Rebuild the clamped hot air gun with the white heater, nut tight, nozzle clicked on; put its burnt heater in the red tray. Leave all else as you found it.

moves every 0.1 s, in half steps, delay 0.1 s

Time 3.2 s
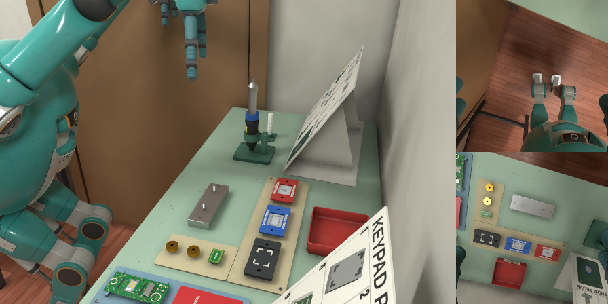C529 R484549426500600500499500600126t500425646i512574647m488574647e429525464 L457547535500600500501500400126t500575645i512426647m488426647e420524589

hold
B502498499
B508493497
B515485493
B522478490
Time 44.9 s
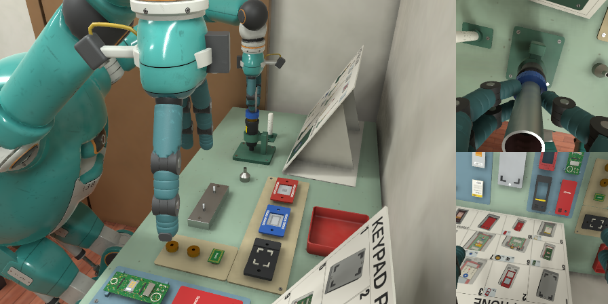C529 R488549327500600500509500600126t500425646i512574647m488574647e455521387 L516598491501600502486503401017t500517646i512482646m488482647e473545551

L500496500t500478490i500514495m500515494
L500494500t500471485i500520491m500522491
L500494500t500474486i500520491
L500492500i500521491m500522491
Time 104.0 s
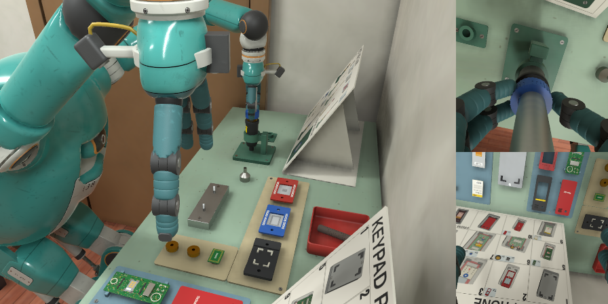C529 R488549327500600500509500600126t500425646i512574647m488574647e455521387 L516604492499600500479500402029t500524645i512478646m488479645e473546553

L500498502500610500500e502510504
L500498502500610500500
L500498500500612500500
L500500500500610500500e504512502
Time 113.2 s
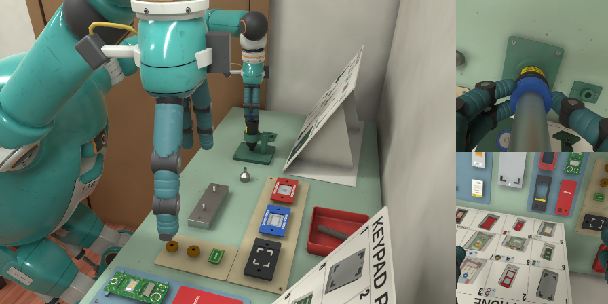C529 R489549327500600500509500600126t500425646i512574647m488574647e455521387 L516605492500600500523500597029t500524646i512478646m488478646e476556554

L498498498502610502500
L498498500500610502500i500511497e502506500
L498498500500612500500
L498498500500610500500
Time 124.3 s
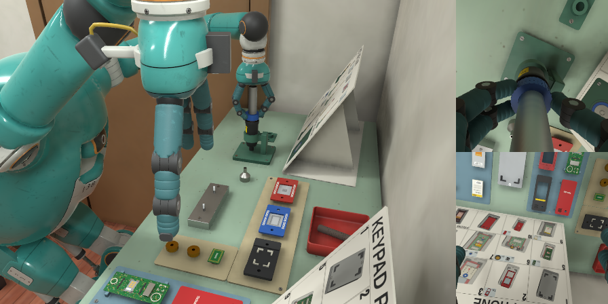C529 R489549327500600500509500600126t500425646i512574647m488574647e455521387 L516605492500600500600500505029t500524645i512478646m488478646e477560554

L498498500500538500500
L498498500500568500500e500500500
L498498500500552500500
L498498500500520500500
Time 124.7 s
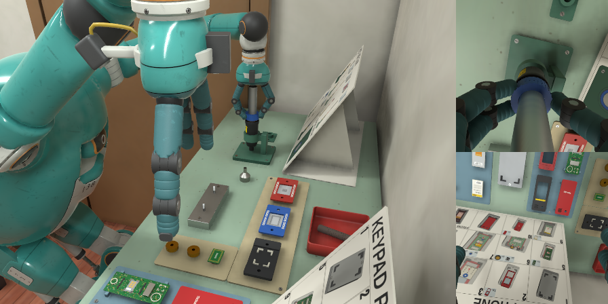C529 R489549327500600500509500600126t500425646i512574647m488574647e455521387 L516605492500600500598500479029t500524645i512478646m488478646e477560554

hold
hold
L498498500500536500500
L498498500500568500500
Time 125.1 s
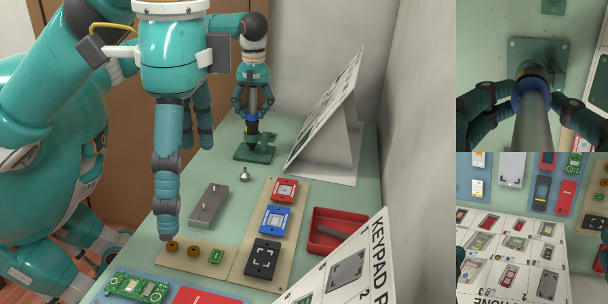C529 R489549327500600500509500600126t500425646i512574647m488574647e455521387 L516605492500600500596500470029t500524645i512478646m488478646e477560554

L498498500500552500500
L498498500500520500500
hold
hold
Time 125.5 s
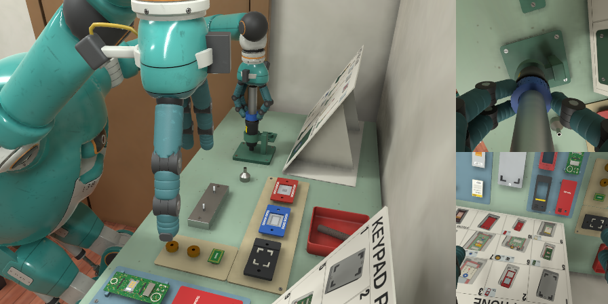C529 R489549327500600500509500600126t500425646i512574647m488574647e455521387 L516605492500600500581500441029t500524645i512478646m488479646e478561554

L500498500500502500500t500488496i500508498m500507498
Lt500496499i500503499m500502499
L498498502500502500500t500501500i500499500m500499500
L498498502500496500500t500502500i500498500m500498500
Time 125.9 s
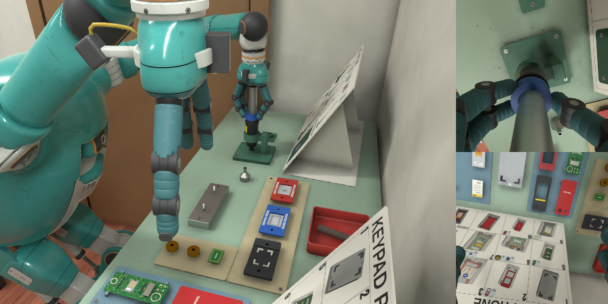C529 R488549327500600500509500600126t500425646i512574647m488574647e455521387 L516605492500600500580500440031t500526645i512477646m488478646e478561554

L500498500500460500500t500503500i500497500m500497500e498492500
L500500500500422500500t500503500i500495500m500496500
L500500500500404500500t500504500i500495500m500495500
L500500500500400500500i500496500m500495500e498488498
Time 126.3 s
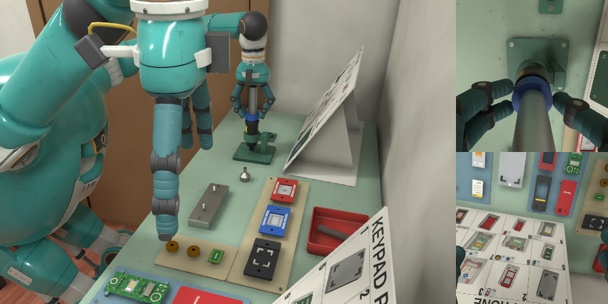C529 R488549327500600500509500600126t500425646i512574647m488574647e455521387 L516605492500600500597500474037t500529645i512474646m488475646e477560554

L500500500500400500500
L500500500500400500500
L500500500500398500500e496490502
L500500500500400500500
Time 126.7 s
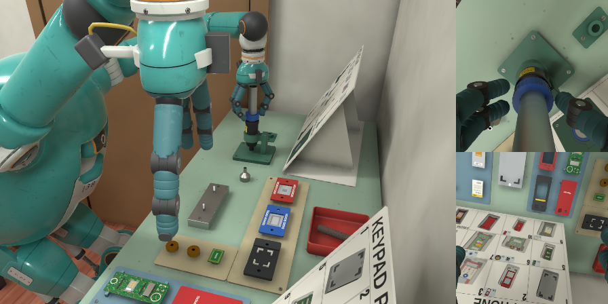C529 R488549327500600500509500600126t500425646i512574647m488574647e455521387 L516605492500600500588500547043t500531645i512471646m488470646e477559554

L500500500500400500500i500499500
L500500500500400500500
L500500500500400500500e496488500
L500500500500406500500
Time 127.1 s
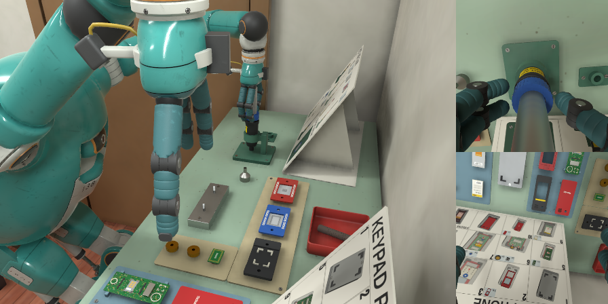C529 R488549327500600500509500600126t500425646i512574647m488574647e455521387 L516605492500600500533500594044t500531645i512470646m488470646e477557554

L500498500500440500500
hold
hold
hold
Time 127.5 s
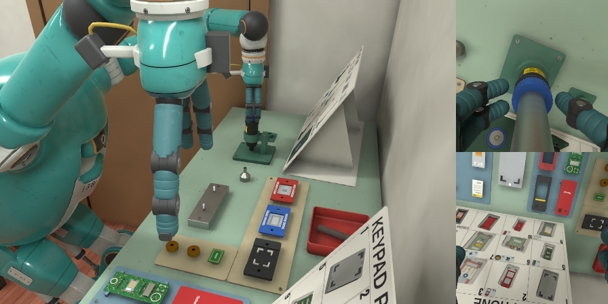C529 R488549327500600500509500600126t500425646i512574647m488574647e455521387 L516605492499600500498500600044t500531645i512470646m488470646e476556554

L500500500500502498500t500492500i500508500m500507500
Lt500488500i500511500m500511500
Lt500488500i500511500m500511500
L502500500498502500500t500499499i500499500m500499500
Lt500494497i500501499m500502499
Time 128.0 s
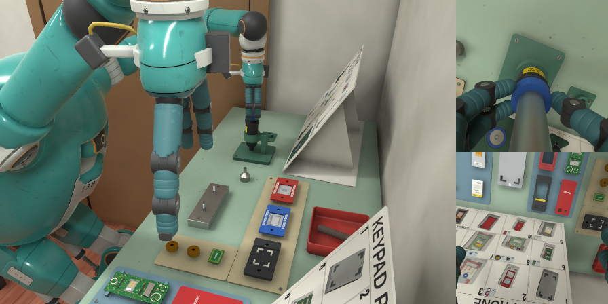C529 R488549327500600500509500600126t500425646i512574647m488574647e455521387 L516605492500600500499500600031t500525646i512478647m488477647e476556554

L500502500500508500500t500488495i500506497m500506497
L500502498500544500500t500485495i500510497m500510497
L500500498500586500500e502502498
L500500498500608500500t500484495i500511497m500510497
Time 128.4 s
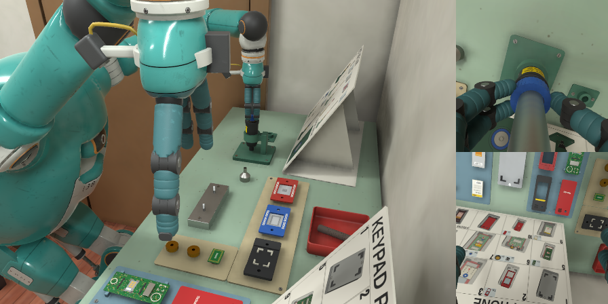C529 R488549327500600500509500600126t500425646i512574647m488574647e455521387 L516605492500600500512500599029t500524645i512477646m488478646e476556554

L498500498500612500500
L498502500502612500500i500512497m500509498
L496502500502612500500t500485495e502508500
L498502498502612500500
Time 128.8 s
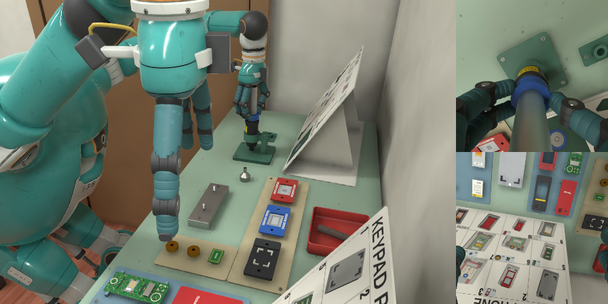C529 R488549327500600500509500600126t500425646i512574647m488574647e455521387 L516605492500600499580500560029t500524645i512478646m488478645e477558554

L498504504502612500500
L498504504502614500500i500513496m500505499e502506500
L498504506502606500500
L500504512502566500500t500485495i500518494
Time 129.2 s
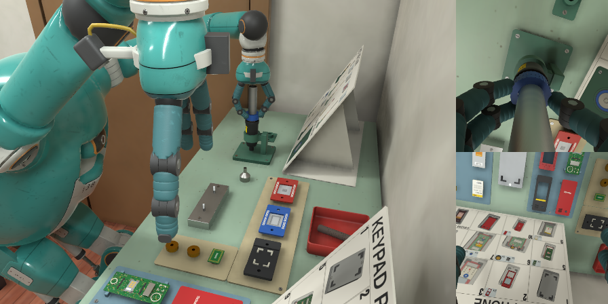C529 R488549327500600500509500600126t500425646i512574647m488574647e455521387 L516604490501600499598499483026t500522645i512475647m488483645e477560554

L502506514502526500500
Lm500505499
hold
L502504510502506500500
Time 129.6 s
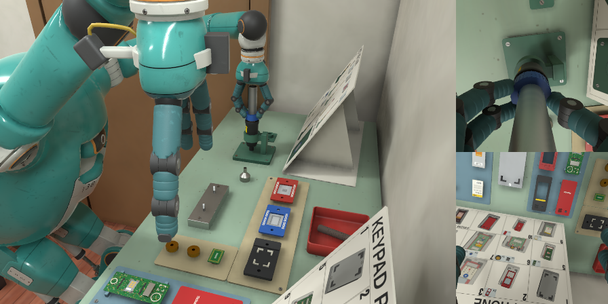C529 R488549327500600500509500600126t500425646i512574647m488574647e455521387 L516604491501600499589499454026t500522645i512476646m488482645e477560554

L502504510502538500500
L502506510502566500500
L504506510502550500500
L506506512502520500500
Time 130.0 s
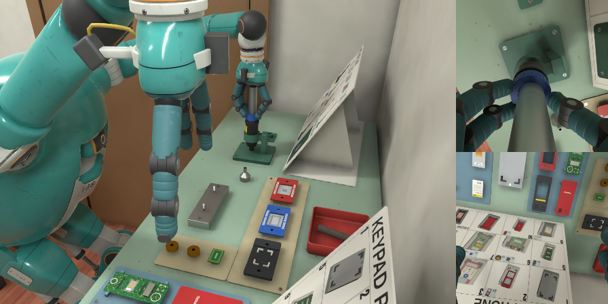C529 R488549327500600500509500600126t500425646i512574647m488574647e455521387 L515604490500600499575499434026t500523645i512475646m488484645e478561554

Lt500484495m500500499
L510504512
Lt500488496i500515496m500499500
Lt500496499i500505499m500501500
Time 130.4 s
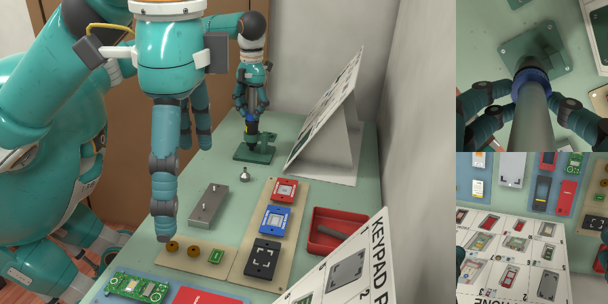C529 R488549327500600500509500600126t500425646i512574647m488574647e455521387 L515604490500600499568499427025t500522645i512474647m488485644e478562554

Lt500501500i500499500m500500501
L508504512502502498500t500503500i500498500m500498500
Lt500503500i500497500m500497501
Lt500504500i500497500m500495501
L510504512502490500500t500509500i500493500m500482502
L510504512502452500500i500496500m500478502e496490502
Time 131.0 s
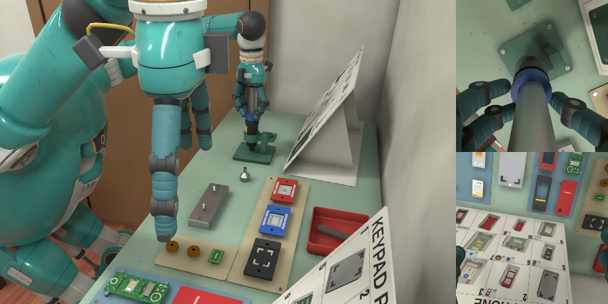C529 R488549327500600500509500600126t500425646i512574647m488574647e455521387 L515604490500600499567499426031t500526645i512471647m488485644e478562554

L508504512502410500500m500475502e494486504
L502500502500392500500t500502500m500489501e496490502
L498498500500388500500m500499500
L500500500500388500500m500504500
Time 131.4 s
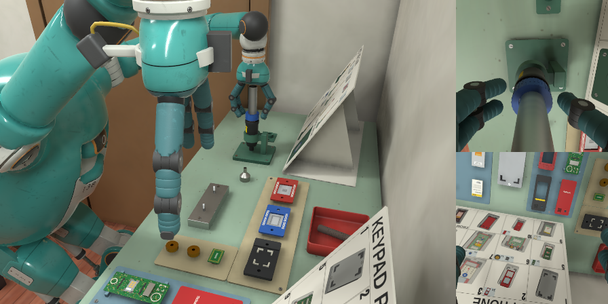C529 R489548327500600500509500600126t500425646i512574647m488574647e455521387 L516605492500600500596500472051t500534645i512468647m488463646e477560554

L500500500500388500500m500505500e496490502
L500500500500388500500
L500500500500388498500
L500502500500388500500e496490502
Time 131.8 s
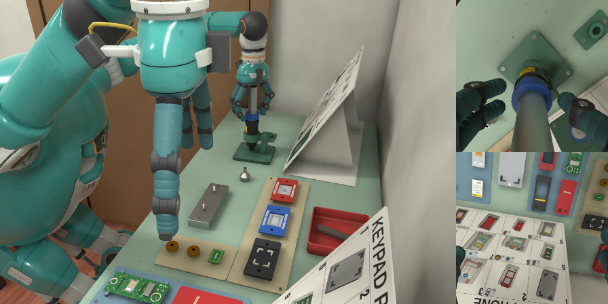C529 R488549327500600500509500600126t500425646i512574647m488574647e455521387 L516605492500600500586500551049t500534645i512468647m488467646e477558554

L500500500498388500500
L500498500498388500500
L500500500500388500500e496486498
L500500500500388500500
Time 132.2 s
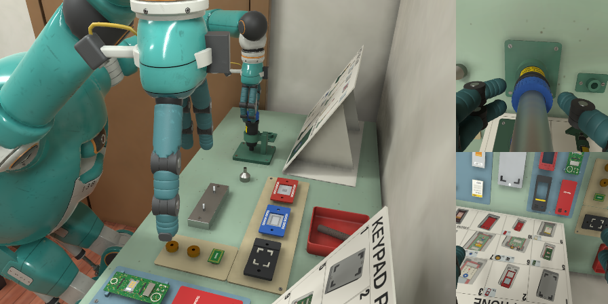C529 R488549327500600500509500600126t500425646i512574647m488574647e455521387 L516605492500600500520500598049t500534645i512468647m488468646e476557554

L500498500498396500500
L500490500498434500500
L500474500500476500500
L500452500
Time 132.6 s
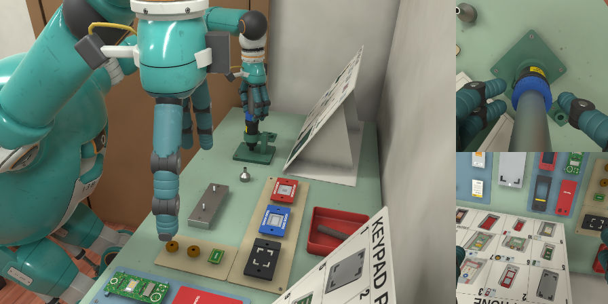C529 R488549327500600500509500600126t500425646i512574647m488574647e455521387 L516604492500600499452501588049t500534645i512468647m488468646e475554554

L500432500e494470490
L500416500e494462484
L498408498500498500500e496462478
L496424488500492500500e498466474
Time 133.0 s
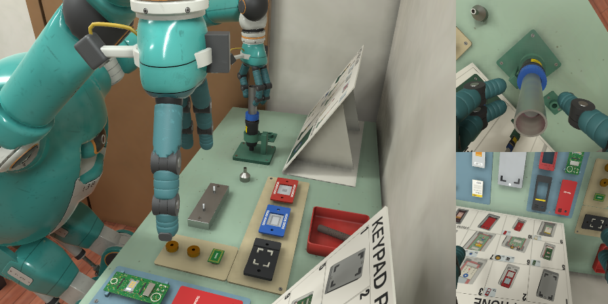C529 R488549327500600500509500600126t500425646i512574647m488574647e455521387 L516590492501600500451501587049t500534645i512468647m488468646e474548552

L496450474500484500500
L494476454500474500500
L490494438500466500500
L488506434500464500500
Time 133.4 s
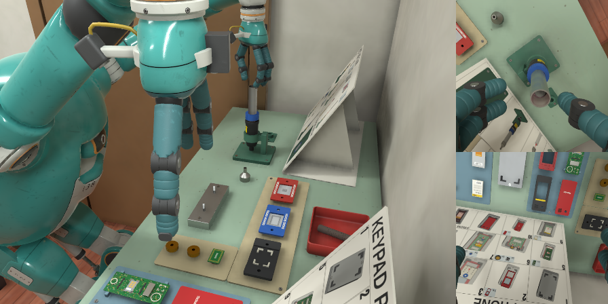C529 R488549327500600500509500600126t500425646i512574647m488574647e455521387 L515578486500600499441501581049t500534645i512468647m488468646e475543545

L490514434500462500500
L490524436500462500500
L490534440500464500500e510498462
L492544448500464500500
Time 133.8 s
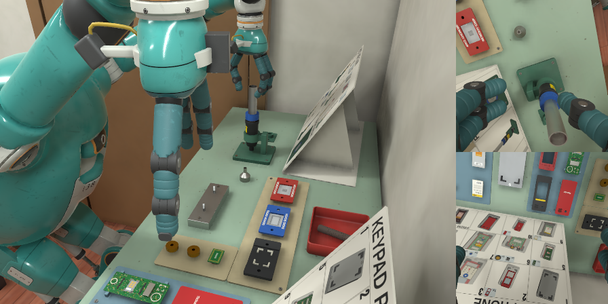C529 R488549327500600500509500600126t500425646i512574647m488574647e455521387 L513581472500600500421500561049t500534645i512468647m488468646e478542536

L494548456498464500500
L494556462498464500500
L494560468498464500500
L496562474500464500500
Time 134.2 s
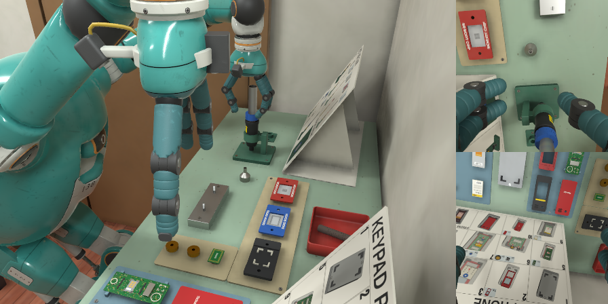C529 R488549327500600500509500600126t500425646i512574647m488574647e455521387 L511592462500600500408500538049t500534645i512468647m488468646e481544529

L498566480500464500500e510518486
L498566484498464500500e508518494
L498566488498464500500e510524496
L500568492500464500500e510526496
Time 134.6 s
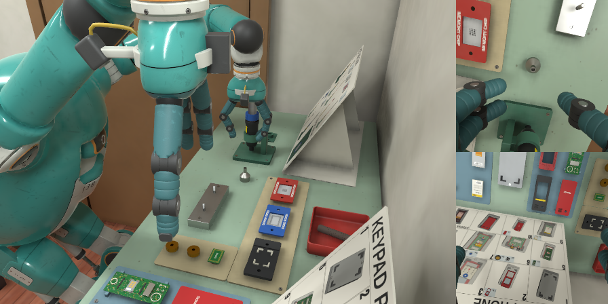C529 R488549327500600500509500600126t500425646i512574647m488574647e455521387 L510606457500600500401500512049t500534645i512468647m488468646e483548527

L500566496500466500500e508522498
L500556498500472498500
L500538498500480498500
L500520500498488500500
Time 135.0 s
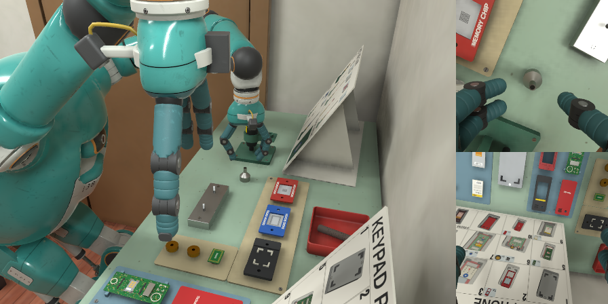C529 R488549327500600500509500600126t500425646i512574647m488574647e455521387 L510619456500600500401500487049t500534645i512468647m488468646e485553526

L500506500
hold
hold
L498524504t500496500i500504500m500504500
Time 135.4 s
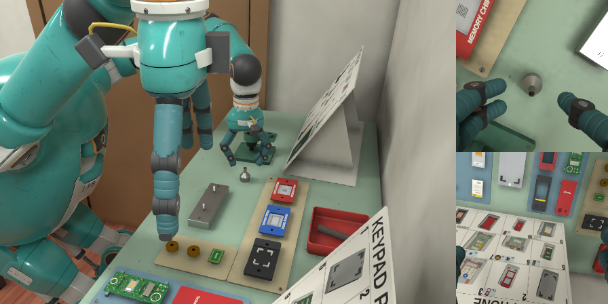C529 R488549327500600500509500600126t500425646i512574647m488574647e455521387 L510622456500600499402500482049t500534645i512468647m488468646e485554526

L496548508502500500500t500495500i500505500m500505500
L496558508t500495500i500505500
L498550502t500495500i500505500m500505500
L498530500t500495500i500505500m500505500
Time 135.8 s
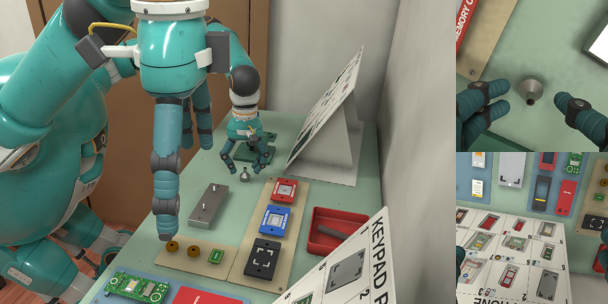C529 R488549327500600500509500600126t500425646i512574647m488574647e455521387 L509630457500600500402500482041t500529645i512471647m488471646e486558527

L500510500t500495500i500505500
Lt500495500i500505500m500505500
Lt500495500i500505500m500504500
Lt500495500i500505500m500505500
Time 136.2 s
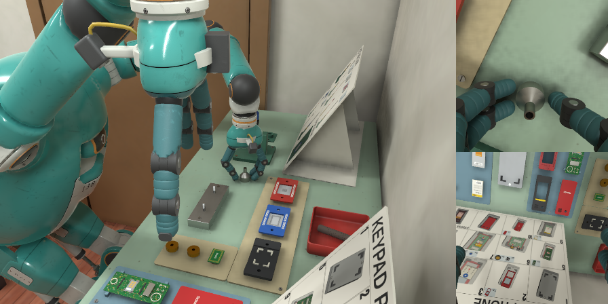C529 R488549327500600500509500600126t500425646i512574647m488574647e455521387 L509634457500600500402500482030t500524645i512477647m488476646e487560527

Lt500495500i500505500m500504500
Lt500495500i500505500m500504500
Lt500499500i500501500m500501500
Lt500489496i500509497m500508498
Lt500479490i500517493m500516494
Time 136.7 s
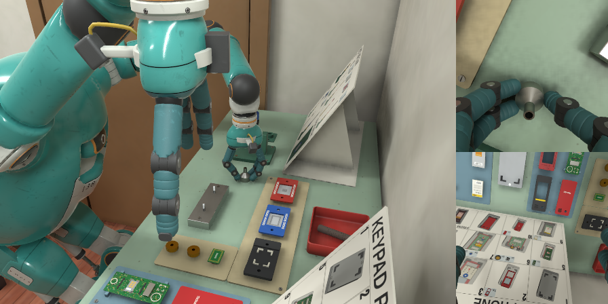C529 R488549327500600500509500600126t500425646i512574647m488574647e455521387 L509634457500600500402500482021t500519646i512481647m488480647e487560527

L500498500t500472485i500522490m500522491
L500484500500498500500t500474486
L500466500500494500500t500474487i500522491m500522491e494476500
L500444500500486500500e490464502
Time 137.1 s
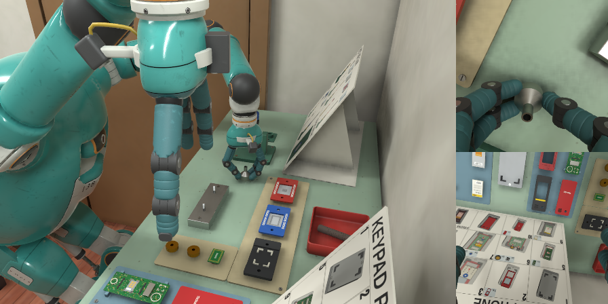C529 R488549327500600500509500600126t500425646i512574647m488574647e455521387 L509632457500600500402500481017t500517644i512483646m488481646e486560527

L500422502500476500500e488460504
L500408506500470500500e484454506
L500400510500468500500e480448508
L500398514500466500500
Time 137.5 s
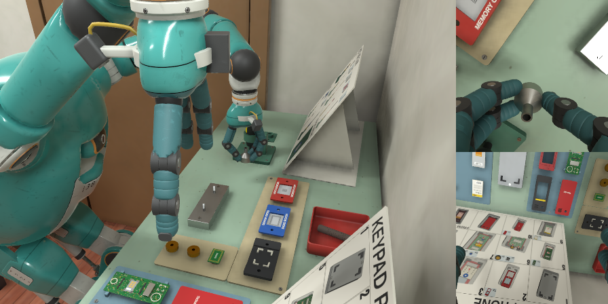C529 R488549327500600500509500600126t500425646i512574647m488574647e455521387 L509617458500600500406500466017t500516644i512483646m488481646e484551528

L502398520500466500500
L502402528500466500500
L504404536500466500500
L504410548500466500500e472460526
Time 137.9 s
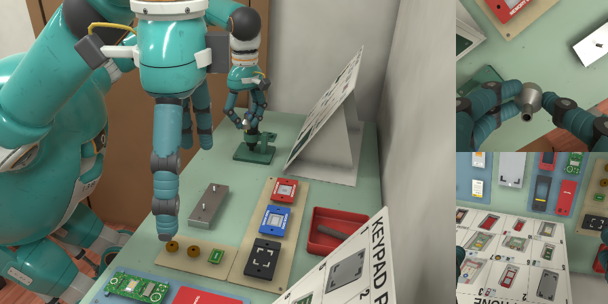C529 R488549327500600500509500600126t500425646i512574647m488574647e455521387 L510595462500600500418500443017t500516644i512483646m488481646e479541530

L506418560500466500500e470464532
L506434574500466500500e472474542
L508452586502468502500e472486552
L510474588502470502500
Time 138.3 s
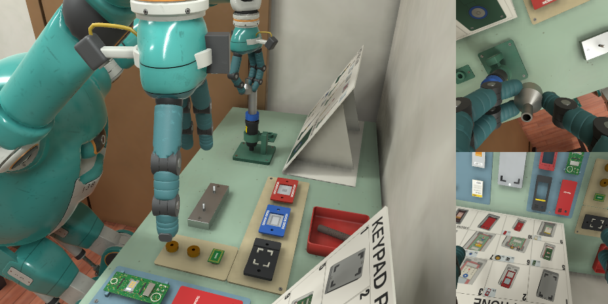C529 R488549327500600500509500600126t500425646i512574647m488574647e455521387 L511578475501600499435500424017t500516644i512483646m488481646e473534538

L508492580500474500500
L506506556500480500500
L504514532502486500500m500523490
L502510514
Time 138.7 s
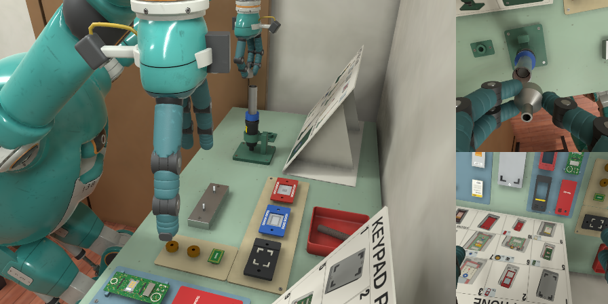C529 R488549327500600500509500600126t500425646i512574647m488574647e455521387 L513575491500600499450500413017t500516644i512483646m488481646e469535549

L500504504
hold
hold
L502506498496500490500
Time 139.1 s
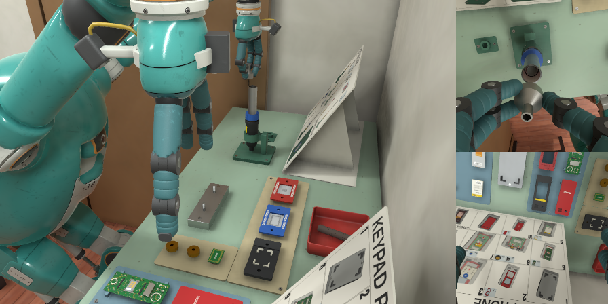C529 R488549327500600500509500600126t500425646i512574647m488574647e455521387 L513576493500600500453500412017t500517644i512483646m488482646e468535550

L504512494492500480500
L506516494492498474500
L506516496492498476500
L504514496494500484500
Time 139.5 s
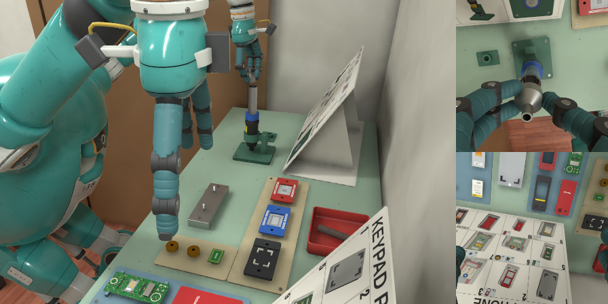C529 R488549327500600500509500600126t500425646i512574647m488574647e455521387 L514579492515599496454503411017t500517644i512483646m488482646e466536555

L502512498
L500508500
L500506500
L502504500
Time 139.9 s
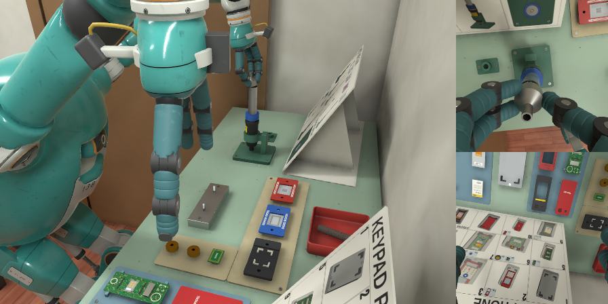C529 R488549327500600500509500600126t500425646i512574647m488574647e455521387 L514581492519598494454504411017t500517644i512483646m488482646e465538558

L506502498
L506500496500500502500
L506500496502500506500
L506502496506500512500e512490474
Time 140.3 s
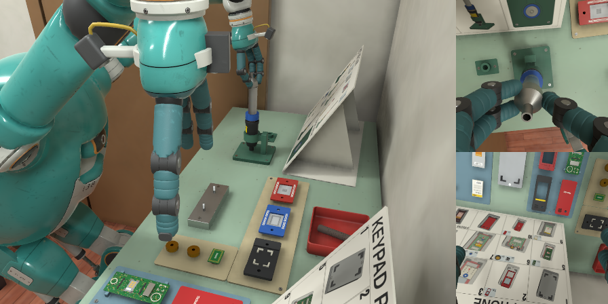C529 R488549327500600500509500600126t500425646i512574647m488574647e455521387 L515581491518598494454503411017t500517644i512483646m488482646e466538557

L504504496510500518500
L504504498512500522500
L502506500512500522500
L502508500508500514500
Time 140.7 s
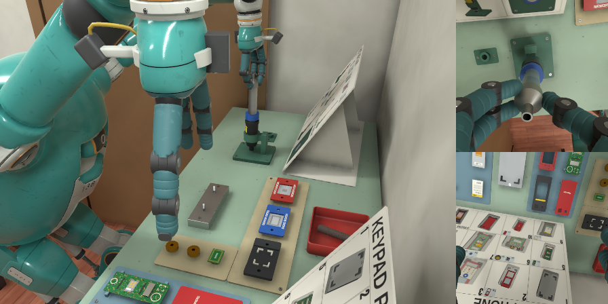C529 R488549327500600500509500600126t500425646i512574647m488574647e455521387 L516582491504600501453503412017t500517644i512483646m488482646e469536550

L500508500
hold
L500506500
hold
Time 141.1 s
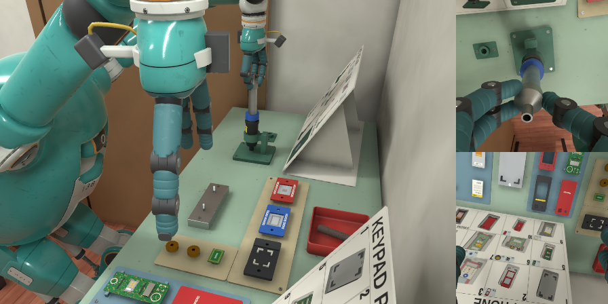C529 R488549327500600500509500600126t500425646i512574647m488574647e455521387 L516583491500600504453503412017t500516644i512483646m488482646e471537547

hold
L500510500t500475488
L500516500
L500518500
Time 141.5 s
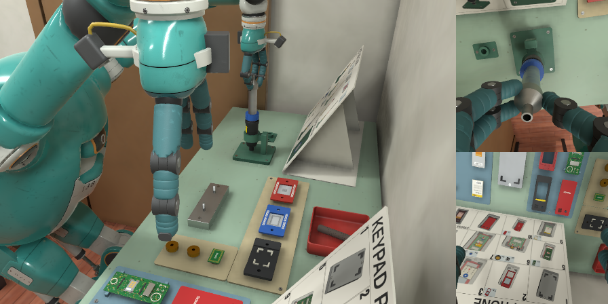C529 R488549327500600500509500600126t500425646i512574647m488574647e455521387 L516583491500600504453504412017t500516644i512483646m488482646e471537547

L500518500
L500520500
L500522500
L500522500
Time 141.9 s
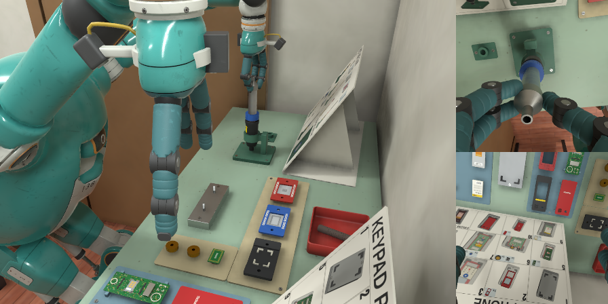C529 R488549327500600500509500600126t500425646i512574647m488574647e455521387 L516584491501600504453504412017t500516644i512483646m488482646e471537547

hold
L500510502
L500504502
L500500500
L500496500
